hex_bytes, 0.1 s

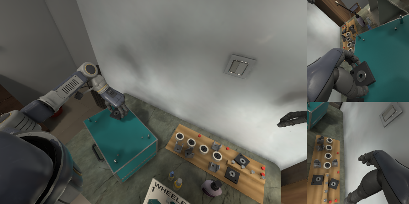R 473 395 209, 0 100 0, -48 0 88, 96, tips 15 -12 123, 21 106 124, 4 106 125, -13 107 122, -28 104 102. L -179 540 422, 1 100 1, -92 0 40, 53, tips 15 -9 124, 24 -78 125, 6 -78 125, -10 -42 56, -22 -42 51. Base. Camera 781, 0 74 68, 100 0 0

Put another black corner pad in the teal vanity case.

8038037FF8008008000008008008008008008008008008008008008008008008008B191B7F48057F5900996800800800800800800800800800800800800800800800800800800
